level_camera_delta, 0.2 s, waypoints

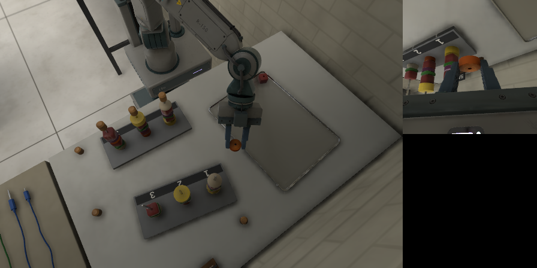R 91 584 223, -3 80 -61, 100 0 -5, 34. Base. Camera 712, -1 92 40, 100 1 0

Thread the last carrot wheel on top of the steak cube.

R465475474500492500497
